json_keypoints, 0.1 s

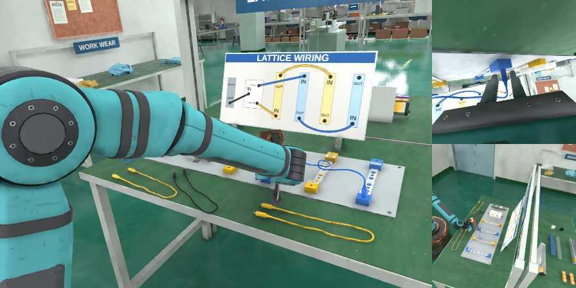R 810 -207 42, 77 38 -52, -44 90 0, 26. Camera -28 -393 503, 85 36 -39, 35 -93 -9
{"arm": {"points": [717.4, -252.3, 103.6, 819.8, -227.8, 41.5, 799.5, -186.2, 41.6]}}

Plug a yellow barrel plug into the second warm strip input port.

{"arm": {"points": [701.7, -263.4, 125.2, 802.4, -234.7, 62.2, 780.2, -194.1, 62.4]}}
